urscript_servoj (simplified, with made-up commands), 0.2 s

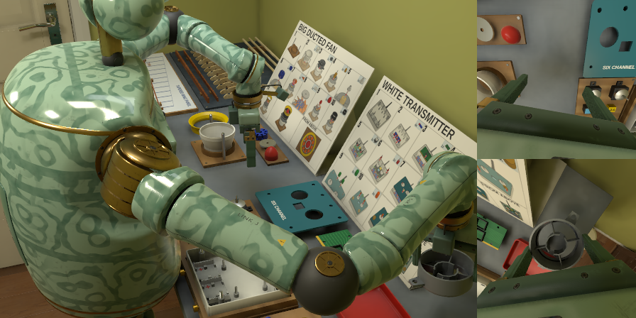R joints 72 50 -57 84 -140 108 130, 570 -330 115, 16 13 -98, 69 -73 2, 94. L joints 97 56 -98 127 115 -100 89, 385 219 102, 1 0 -100, -24 -97 0, 108. Torso joints 322. Base. Camera -27 -1099 859, 24 84 -49, 95 -30 -3
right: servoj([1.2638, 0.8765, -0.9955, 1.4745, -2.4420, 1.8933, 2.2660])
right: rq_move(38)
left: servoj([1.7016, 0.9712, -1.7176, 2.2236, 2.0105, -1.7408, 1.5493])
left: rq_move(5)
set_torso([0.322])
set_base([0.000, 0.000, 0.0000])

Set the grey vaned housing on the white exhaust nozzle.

right: servoj([1.1753, 1.0196, -0.9447, 1.7308, -2.4020, 1.9086, 2.3700])
right: rq_move(52)
left: servoj([1.7022, 0.9708, -1.7179, 2.2243, 2.0104, -1.7417, 1.5508])
